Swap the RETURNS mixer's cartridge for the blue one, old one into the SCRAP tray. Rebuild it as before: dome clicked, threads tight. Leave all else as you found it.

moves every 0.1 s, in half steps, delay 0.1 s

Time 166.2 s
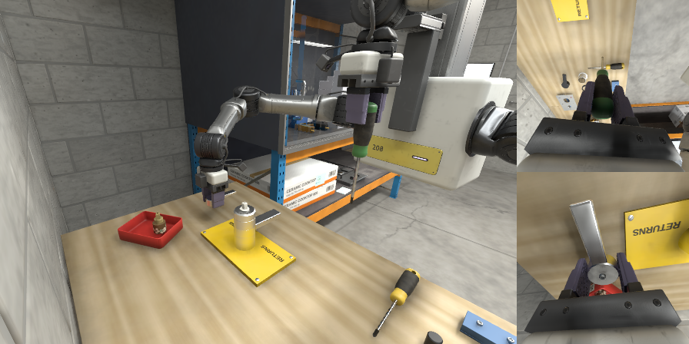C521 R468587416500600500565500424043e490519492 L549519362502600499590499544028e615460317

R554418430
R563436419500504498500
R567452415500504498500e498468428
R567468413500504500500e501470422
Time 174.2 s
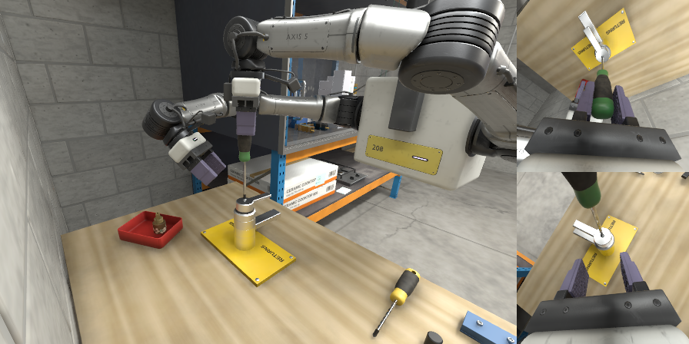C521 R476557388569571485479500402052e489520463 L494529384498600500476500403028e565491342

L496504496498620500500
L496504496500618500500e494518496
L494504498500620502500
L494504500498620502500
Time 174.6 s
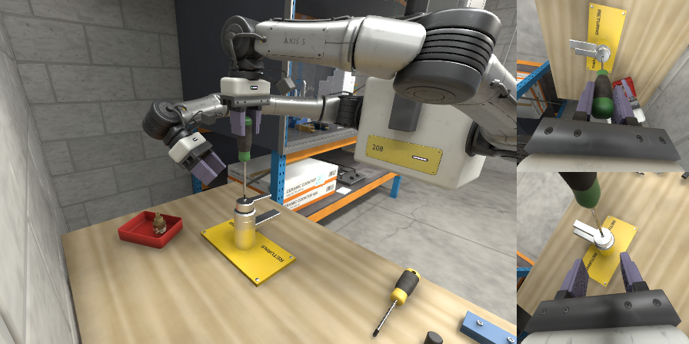C521 R476557388569571485479500402052e489520463 L493529383499600502411500454028e564495342

L494504500498618502500e492516503
L494504501500620502500
L494504501500620502500e494510505
L496504504500620502500
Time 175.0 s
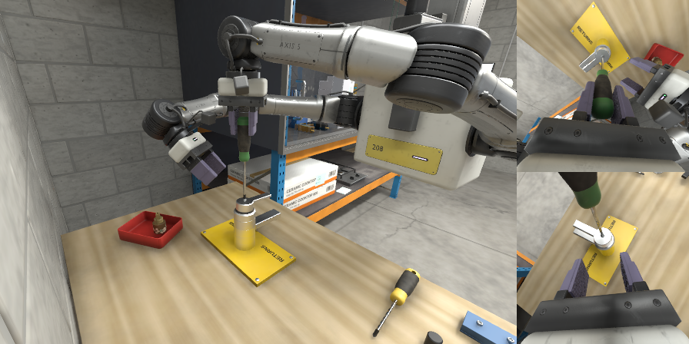C521 R476557388569571485479500402052e488520463 L492529383501600502407500537028e562498343

L496504504500618502500
L496504504500618502500e494512505
L498504506500618502500
L500504506500618502500
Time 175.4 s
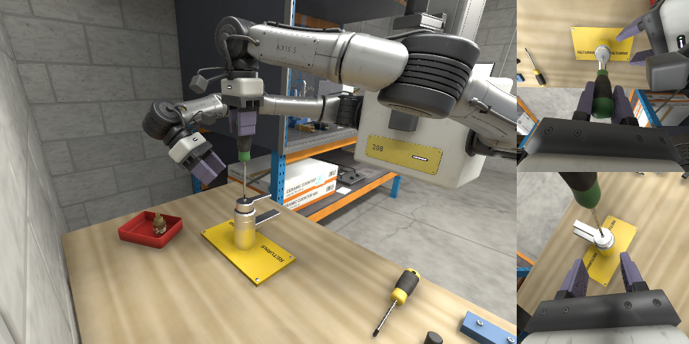C521 R476557388569571485479500402052e489520463 L492529384502600501466500594028e561500345

L500504506502612500500e498508502
L500502504502598500500
L500496504502560500500
L500490502502518502500
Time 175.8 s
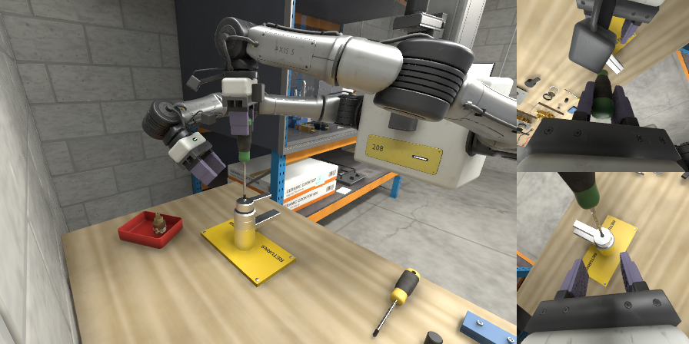C521 R476557388569571485479500402052e488520463 L492529385502600499531500595028e560501345

L500488500502466502500
L498492498500426500500
L498498496500400500500e504490498
L500500496500390500500
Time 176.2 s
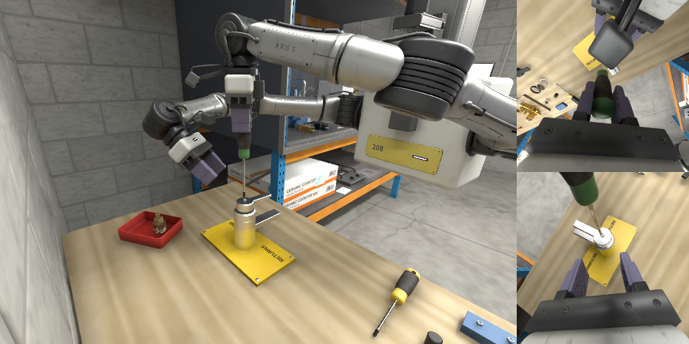C521 R476557388569571485479500402052e489520463 L492528385501600501487499599028e561500345

L502500494500384500500e507488493
L502500494500382500500
L502498496500382500500e507488493
L502498498502384500500
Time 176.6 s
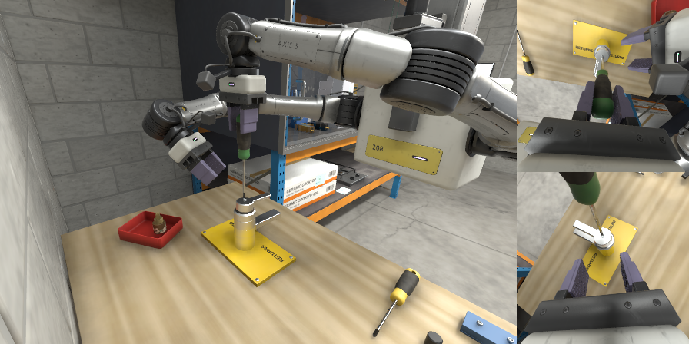C521 R476557388569571485479500402052e489520463 L492528384500600502417499556028e562498343

L504500498500384500500e509484493
L504502498500382500500
L504498498500384500500
L504498500502384500500e510482497
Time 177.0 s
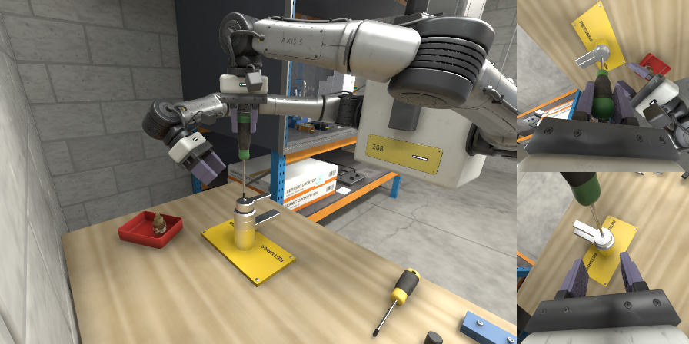C521 R476557388569571485479500402052e489519463 L493528383499600501403499476028e563495342

L504498502502384500500
R500500500 L504500502500382500500
L504500502500382500500e506480504
L504500504500384500500
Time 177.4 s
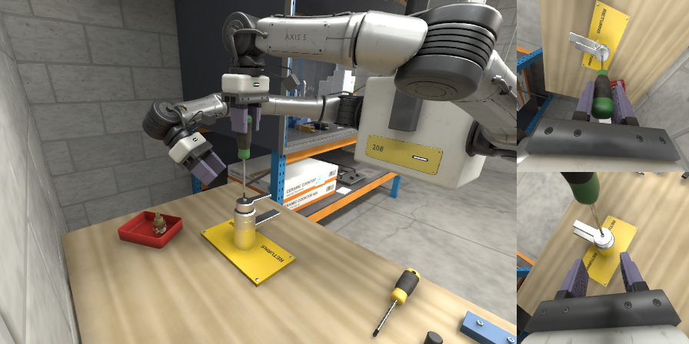C521 R476557388569571485479500402052e489520463 L494528384498600500453499412028e565491342

L502500504500382500500e505478510
L502500504502384500500
L500498504502384500500e505478514
L500498504500384500500
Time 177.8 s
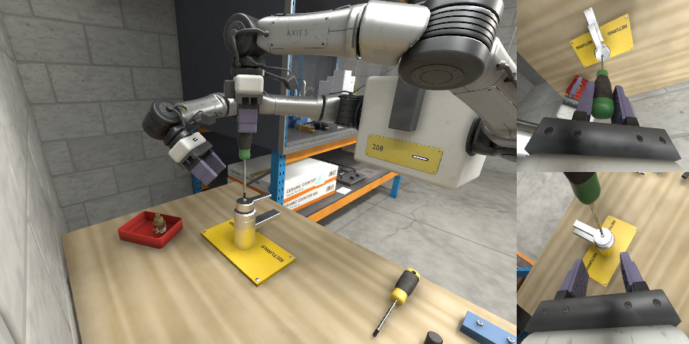C521 R476557388569571485479500402052e489520463 L494528385498600499535500406028e566487345

L498500504500382500500
L496500504500384500500e504484518
L496500504500392500500
L498498502500406502500
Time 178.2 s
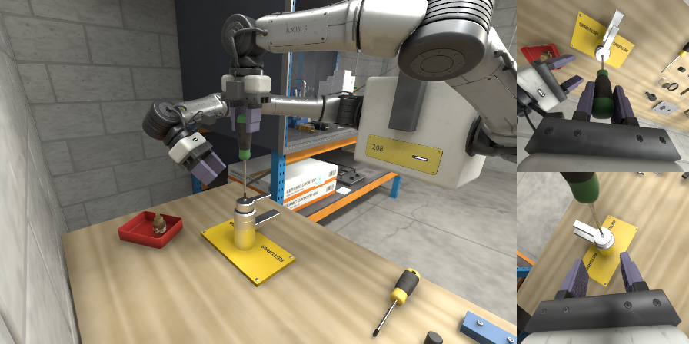C521 R476557388569571485479500402052e489520463 L494528385500600498593499462028e566484349

L498498500500442502500
L500498500500478500500
L500500500
hold
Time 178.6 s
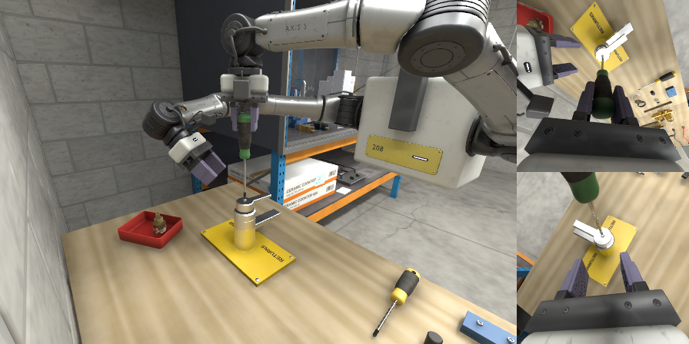C521 R476557388569571485479500402052e489520463 L493528386500600498599500488028e566483350

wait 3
L500502500
L500504500
L500510500e500498502
L500512500500506500500
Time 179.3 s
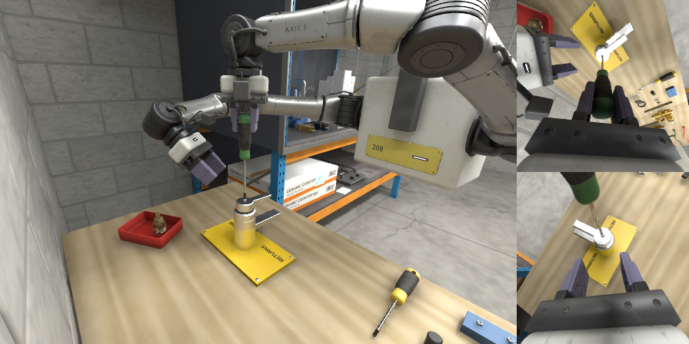C521 R476557388569571485479500402052e489520463 L493529385500600498599500487028e566483349

L500508500500538500500
L502504498500574500500
L502504496500600500500e498514482
L502504496500612500500
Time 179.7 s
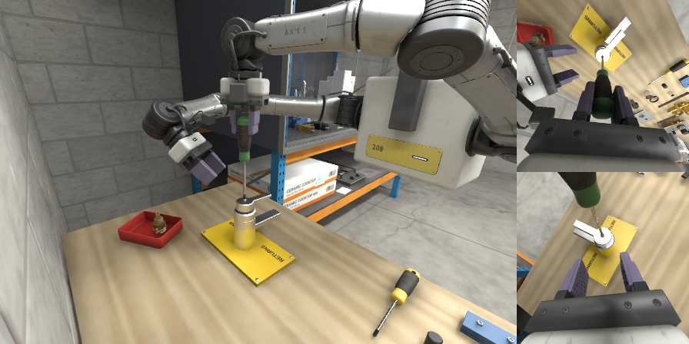C521 R476557388569571485479500402052e489520463 L494529385499600498589500454028e566485347

L502506496500616500500
L500506496500616500500e497520484
L500506496500618500500
L500506496500618500500
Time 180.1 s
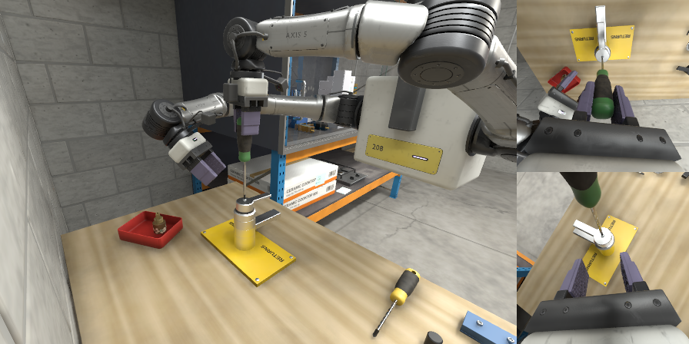C521 R476557388569571485479500402052e489520463 L494529384498600499526500403028e565489344

L498506496500618500500e495520490
L496506496500618500500
L496506496500616502500
L496506498500618502500e495520494
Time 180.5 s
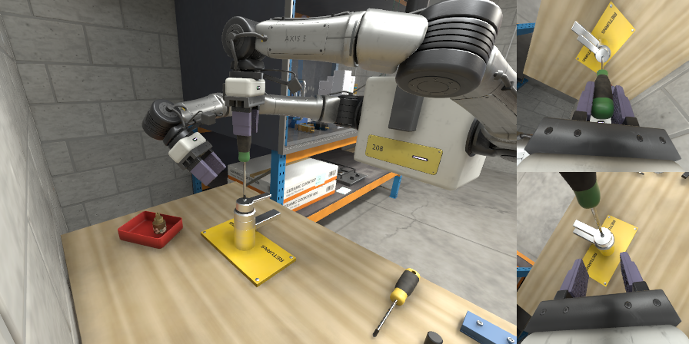C521 R476557388569571485479500402052e489520463 L494529384499600501445500416028e564493342

L496506498500618502500
L496506500498618502500
L494506500500616502500e492518501
L494506501500618500500
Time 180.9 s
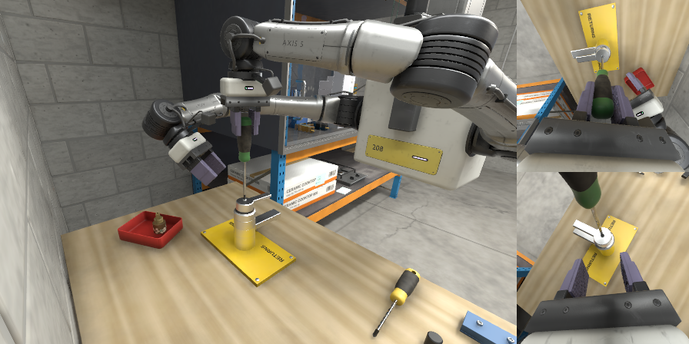C521 R476557388569571485479500402052e489520463 L493529383499600502401500485028e563497342

L496506502500618502500
L496506504500618502500e494512503
L496506502500618502500
L498506504500618502500
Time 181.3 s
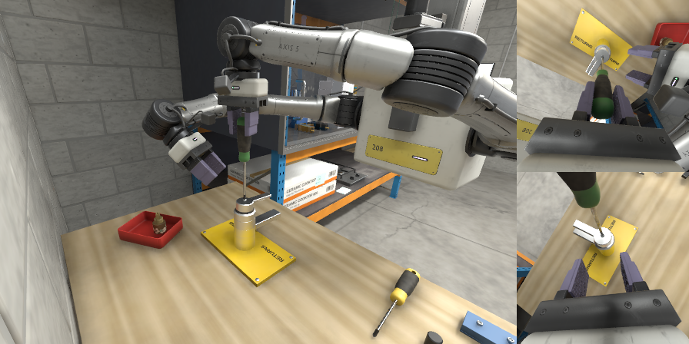C521 R476557388569571485479500402052e489520463 L492529384501600502417500555028e562499343

L498506504500616500500e498512504
L498506504500616500500
L500506504500610500500
L502504504500596500500e500504500
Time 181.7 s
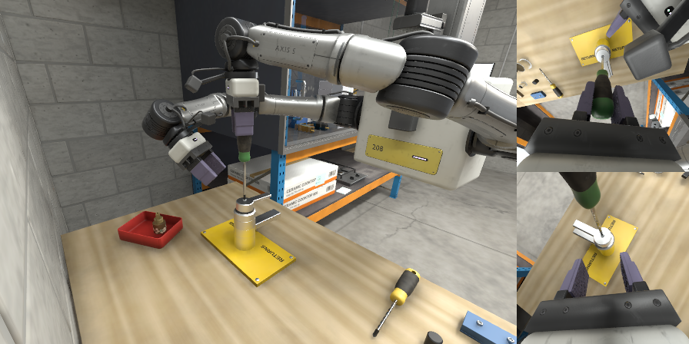C521 R476557388569571485479500402052e489520463 L492529384502600500495500600028e560501345

L500498502502558500500
L500490500502516500500
L500488500500466502500
L498492498500426502500
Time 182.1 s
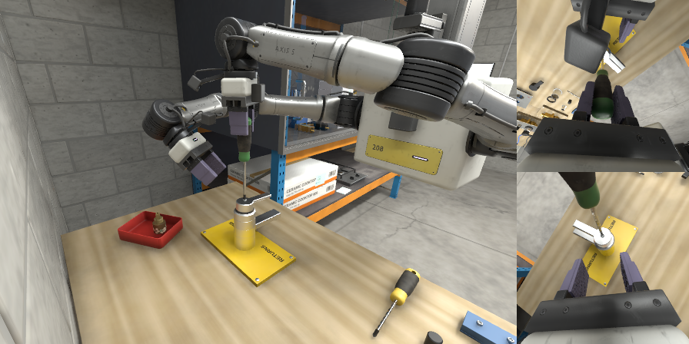C521 R476557388569571485479500402052e489520463 L492528385502600500525499597028e561500345

L498500496500400500500
L500500496502390500500e504492494
L502500496500386500500
L502498494500384500500e507486493
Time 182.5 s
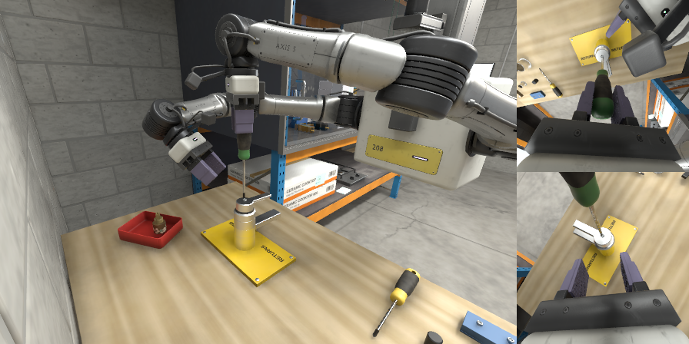C521 R476557388569571485479500402052e489520463 L492528384501600501455499589028e561499344

L502500496500382500500
L502498498500384500500
L504500498502384500500e504486494
L504500498502382500500
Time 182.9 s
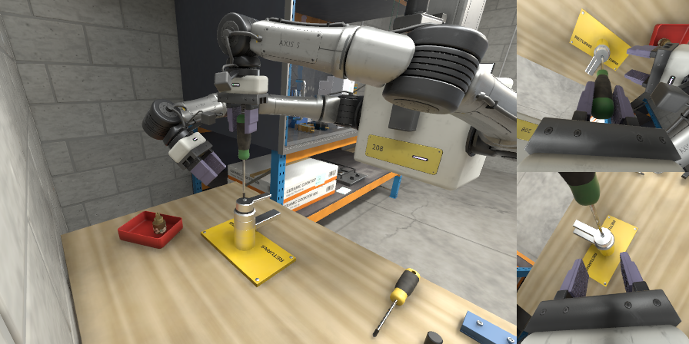C521 R476557388569571485479500402052e489520463 L492528384500600502403499526028e563497343

L504500498500382500500e508482497
L504500500500382500500
L504498502500384500500e508480501
L504500502502382500500
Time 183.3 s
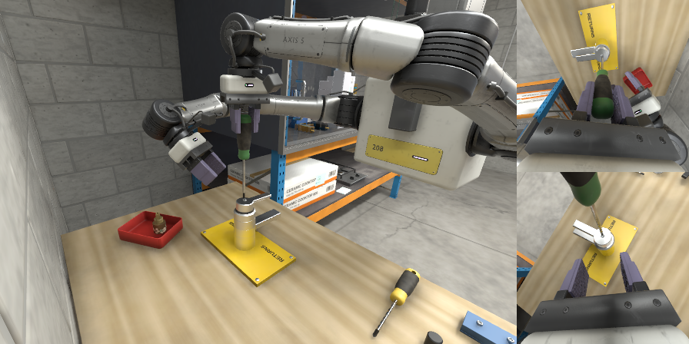C521 R476557388569571485479500402052e489520463 L493528383498600501417499444028e564493342

L502498502500384500500e507478507
L502500504500384500500
L501498506500384500500
L502500504502382500500e505480512
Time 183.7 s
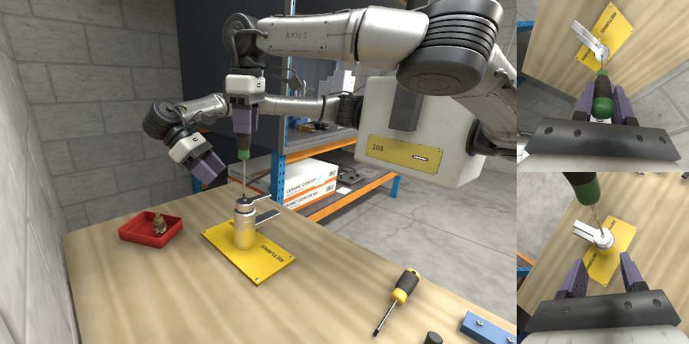C521 R476557388569571485479500402052e489520463 L494528384498600499486499401028e565489344

L500500502502384500500
L498498502500382500500
L498498504500384500500e502480518
L498500504500384502500
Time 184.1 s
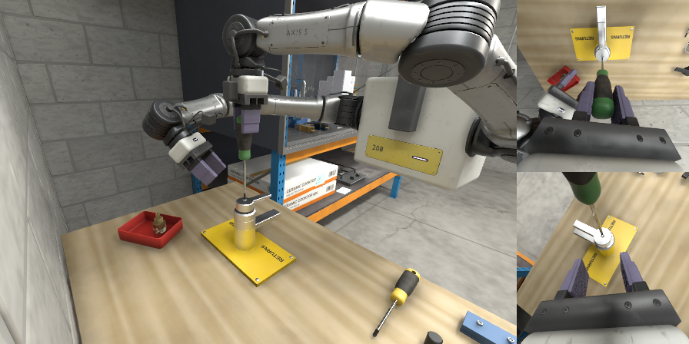C521 R476557388569571485479500402052e489520463 L494528385499600499557500418028e566487346

L498500504500392502500
L498500502500406500500e502486518
L498498500500442500500
L498498500500478500500
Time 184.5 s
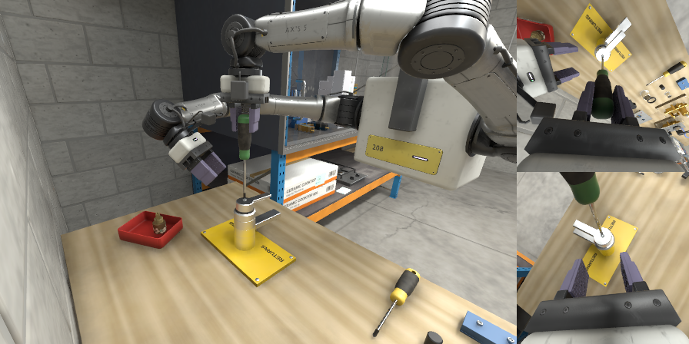C521 R476557388569571485479500402052e489520463 L493528385500600498599500487028e567483350

L500500500
hold
L500500500
hold
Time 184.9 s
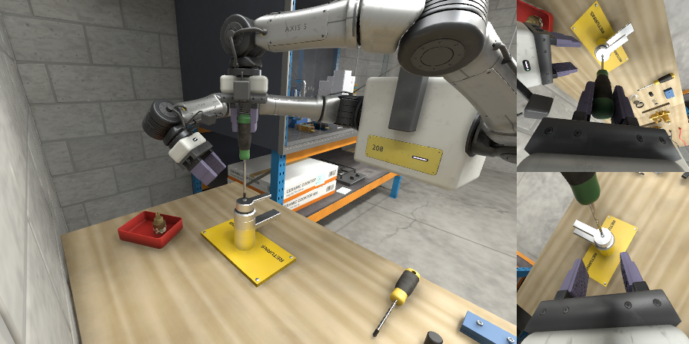C521 R476557388569571485479500402052e489520463 L493528385500600498600500490028e567483350

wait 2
L500502500
L502504500
L502508500
L500510500500506500500
L500508500500538500500
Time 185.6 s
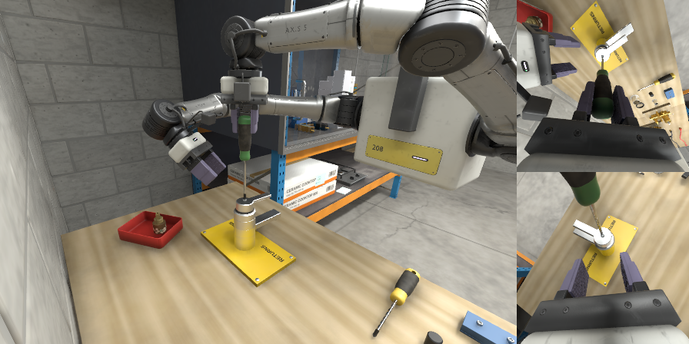C521 R476557388569571485479500402052e489520463 L493529385500600498599500490028e566483349

L502504498500574500500
L504504498500600500500e500514480
L502504496500612500500
L502504496500618500500e498516482
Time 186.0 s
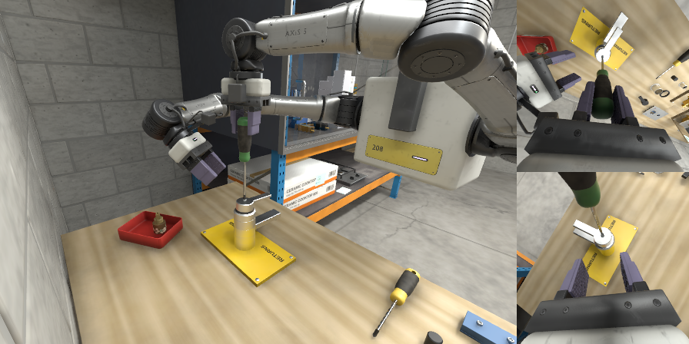C521 R476557388569571485479500402052e489520463 L494529385499600498585500448028e566485347

L500504496500618500500
L500504496498618500500
L498504496500618500500e495522486
L499504494500618500500
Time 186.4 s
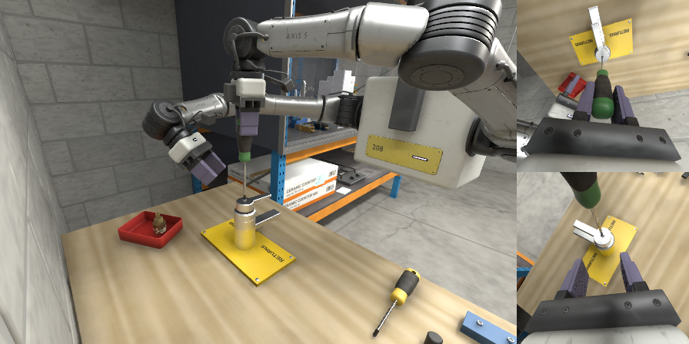C521 R476557388569571485479500402052e489520463 L494530385498600499508499400028e565490343

L496504496500618500500e495520492
L496504498500618500500
L496504498500618502500e494518496
L496504498500618502500
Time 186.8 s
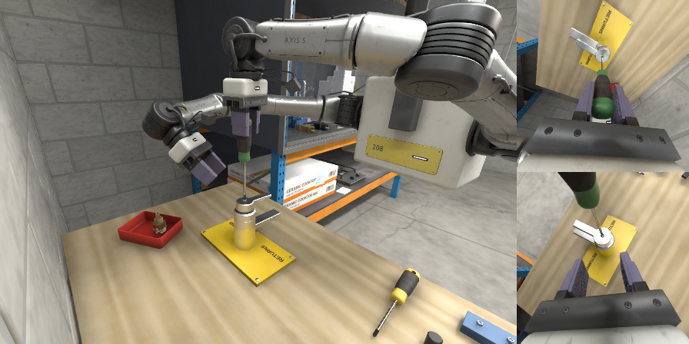C521 R476557388569571485479500402052e489520463 L494530384499600501431500428028e564494342

L496504500500618502500
L494504501500618502500e492516501
L494504501500618500500
L496504502500618500500
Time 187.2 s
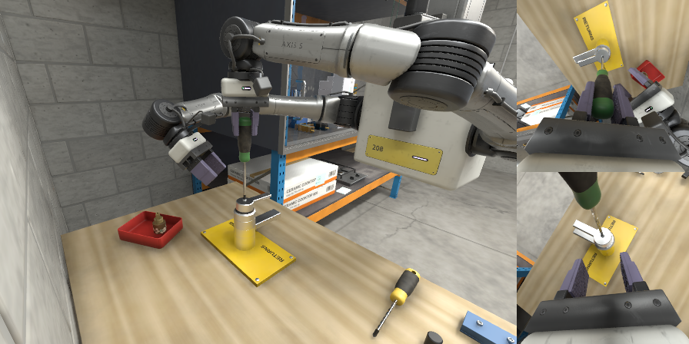C521 R476557388569571485479500402052e489520463 L493530383500600502400500504028e562497342

L496504504500618502500e496512504
L498504504502618502500
L498504504502618500500
L498504504500618500500e496512504
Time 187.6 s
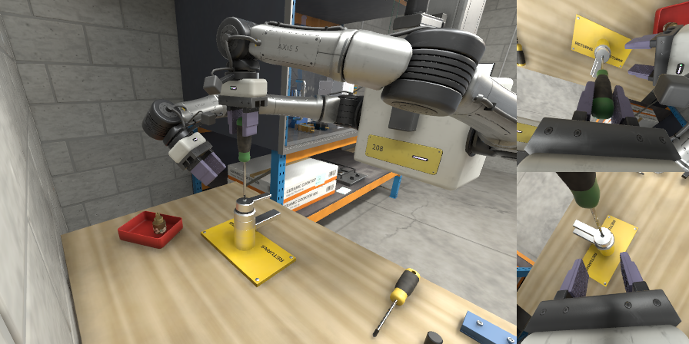C521 R476557388569571485479500402052e489520463 L492530384501600501436500577028e561500344

L500504506500616500500
L500504504502610500500
L500504504502596500500e498506502
L500496502502558500500
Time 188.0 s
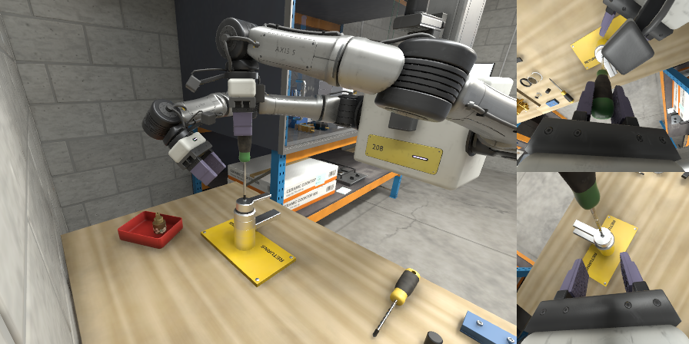C521 R476557388569571485479500402052e488520463 L492530385502600500511500599028e560501345

L500490502500518500500
L500488500502466500500
L500494498502426500500
L500498496500400500500e504490496
